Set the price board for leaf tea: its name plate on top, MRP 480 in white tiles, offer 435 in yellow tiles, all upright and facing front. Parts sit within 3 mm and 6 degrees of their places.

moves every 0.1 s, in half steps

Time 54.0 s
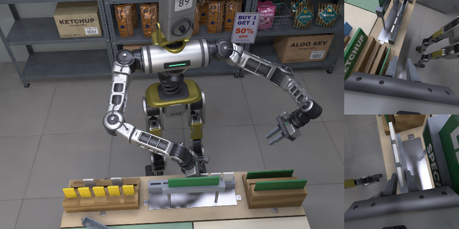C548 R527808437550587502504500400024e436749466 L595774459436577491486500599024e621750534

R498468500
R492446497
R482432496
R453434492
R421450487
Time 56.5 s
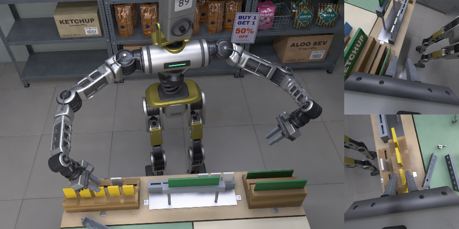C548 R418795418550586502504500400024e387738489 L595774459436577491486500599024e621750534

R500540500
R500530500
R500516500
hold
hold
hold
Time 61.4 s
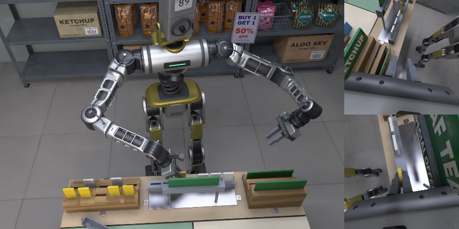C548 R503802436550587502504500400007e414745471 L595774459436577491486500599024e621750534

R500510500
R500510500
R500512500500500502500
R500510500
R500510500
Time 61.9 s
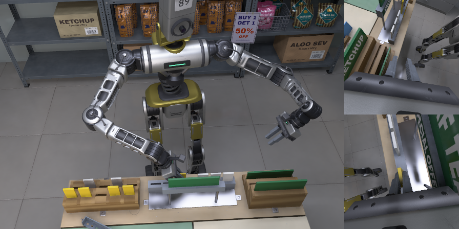C548 R503805436549587502504500400007e415746471 L595774459436577491486500599024e621750534

R498510500
R498510500
R500510500
R500510500
R500508500
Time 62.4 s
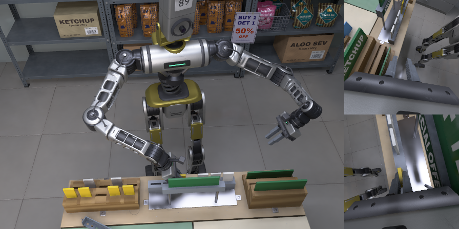C548 R503807436549587502504500400007e415747471 L595774459436577491486500599024e621750534

hold
hold
R500502500500500500517
hold
hold
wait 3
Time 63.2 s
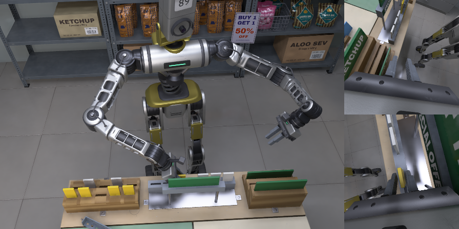C548 R503808436549587502504500400024e415748471 L595774459436577491486500599024e621750534

R500486500
R500468500
R494446499
R484434497
R457436490
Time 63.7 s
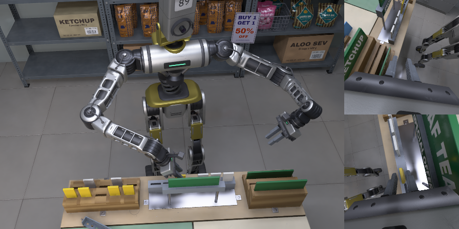C548 R502797435549587502504500400024e413743471 L595774459436577491486500599024e621750534

R429446481
R412460478
R406476477
R404486477
R402490477500500500500
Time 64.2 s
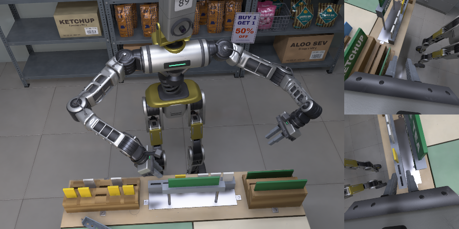C548 R478788430549587502504500400024e399738478 L595774459436577491486500599024e621750534

R402490477
R402490477
R402490477500500500500
R402494477e476484520
R402502475e482492516
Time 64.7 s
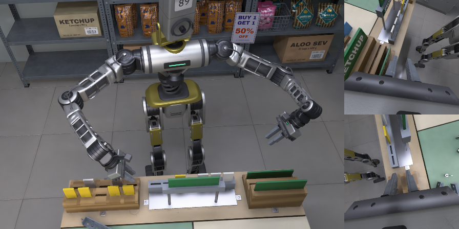C548 R451785423550587502504500400024e389736486 L595774459436577491486500599024e621750534

R406512475e489498511
R425534483
R447548489
R472552493
R492546497
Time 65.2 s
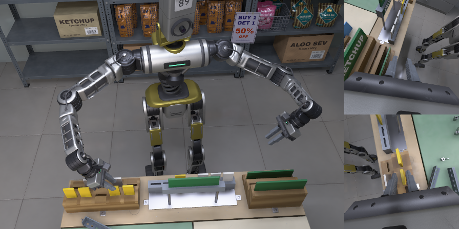C548 R434794419550587502504500400024e388738487 L595774459436577491486500599024e621750534

R500538500
R500528500
R500516500
hold
hold
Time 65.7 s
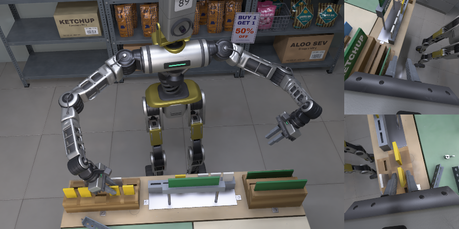C548 R434801419550587501504500400024e389740487 L595774459436577491486500599024e621750534

hold
R500498500500500500476
hold
hold
hold
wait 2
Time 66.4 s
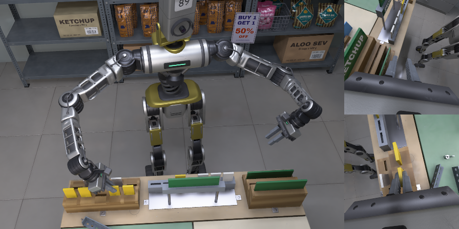C548 R434800419550587501504500400007e389740487 L595774459436577491486500599024e621750534

R502488498
R502474498
R500460500
R500448502
R502430502
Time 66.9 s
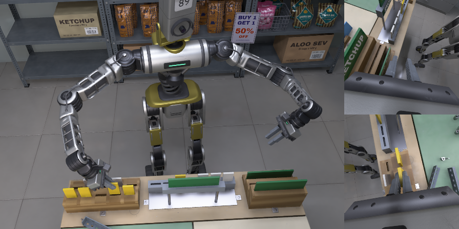C548 R434792419550587501504499400007e388737488 L595774459436577491486500599024e621750534

R510416505
R527414515
R548428527
R567466536
R580502544
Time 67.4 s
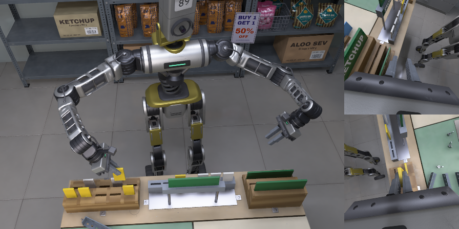C548 R444773424549587501503499400007e386732489 L595774459436577491486500599024e621750534

R586526542
R589536536e513508485
R590538528
R590538522
R593540517
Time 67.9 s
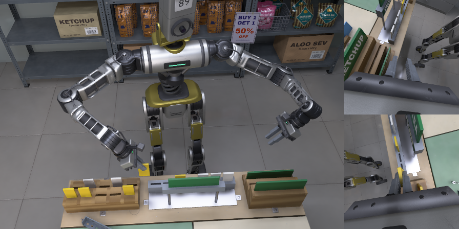C548 R468782434549587502504500400007e390735484 L595774459436577491486500599024e621750533

R592542509
R580544503
R566546502
R546544502
R526540500
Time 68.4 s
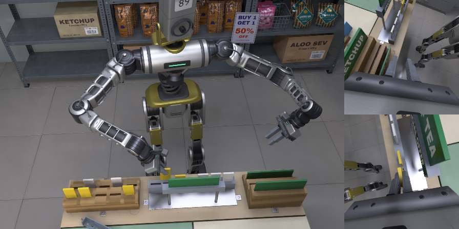C548 R488795435549587502504500400007e402741476 L595774459436577491486500599024e621750533

R512534501
R504526500
R500516500
hold
hold
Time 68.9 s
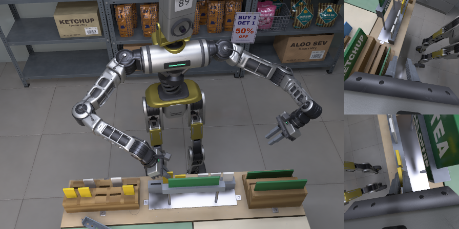C548 R489801435550587502504500400007e404744476 L595774459436577491486500599024e621750533

hold
R500500500
hold
R500504500
R500508500
R500510500
R500510500
R500512500
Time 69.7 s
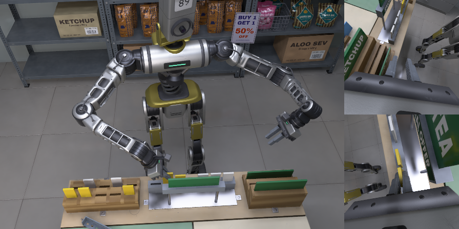C548 R489802435550587501504500400007e404745476 L595774459436577491486500599024e621750533

R500512500
R500510500
R500508500
R500510500
R500510500
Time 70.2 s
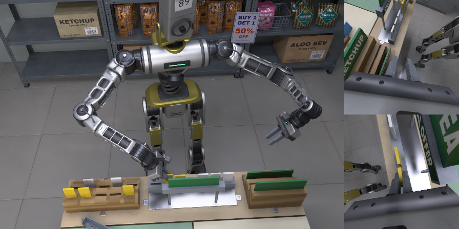C548 R489805435550587502504500400007e404746476 L595774459436577491486500599024e621750533

R500510500
R500510500
R500508500
hold
hold
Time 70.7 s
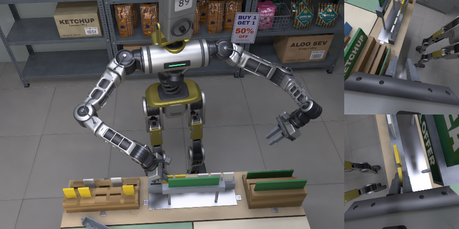C548 R489807435550587501504500400007e405747476 L595774459436577491486500599024e621750533

R500500500500500500517
hold
hold
hold
hold
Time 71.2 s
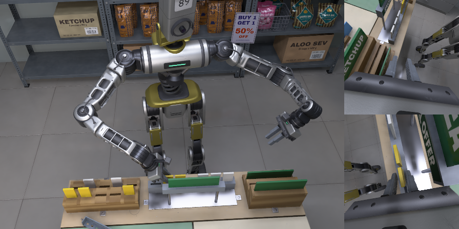C548 R489807435550587502504500400024e405747476 L595774459436577491486500599024e621750533

hold
R500486500
R498468500e496478496
R492446499
R480432496
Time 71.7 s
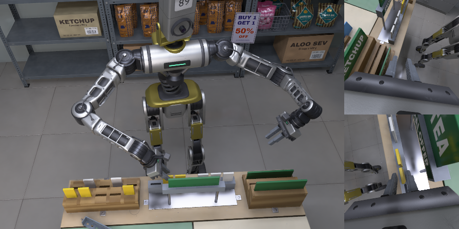C548 R488799435550587501503500400024e403743476 L595774459436577491486500599024e621750534

R451434489
R421448483
R405466481
R399480481
R398488478
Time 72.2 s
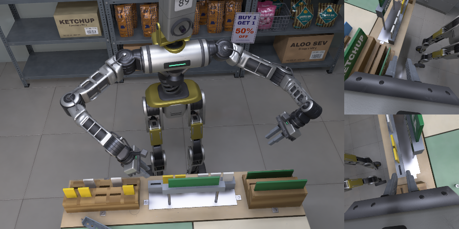C548 R465788430550587501503499400024e392737483 L595774459436577491486500599024e621750534

R398490478
R398492478
R397492480
R397492480
R398492478
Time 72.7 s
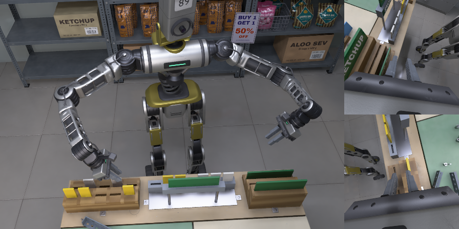C548 R437786425550587501504500400024e385735491 L595774459436577491486500599024e621750534

R398494478
R398494478
R398502478
R402512479
R419532482
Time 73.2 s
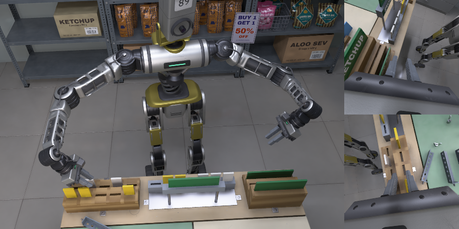C548 R409786419550587501503500400024e385735491 L595774459436577491486500599024e621750534

R439548488
R467554493
R488548497
R498540498
R500530500
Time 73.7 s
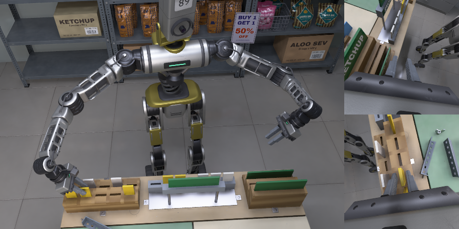C548 R403799418550587502504500400024e389740487 L595774459436577491486500599024e621750534

R500516500
R500506500
hold
hold
R500500500500500500476
hold
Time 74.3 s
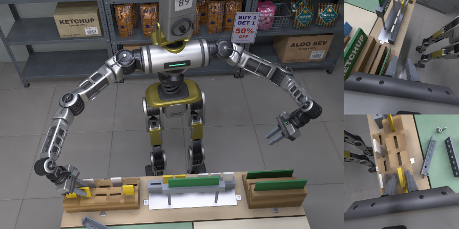C548 R403800418550587501504500400019e390741487 L595774459436577491486500599024e621750534

hold
hold
hold
hold
R500486500
R500472500
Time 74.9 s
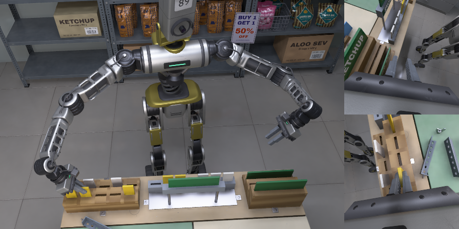C548 R403798418550587502504500400007e389740487 L595774459436577491486500599024e621750534

R502460500e490474503
R506452501e489476507
R529448507e482480516
R557452513
R581468520
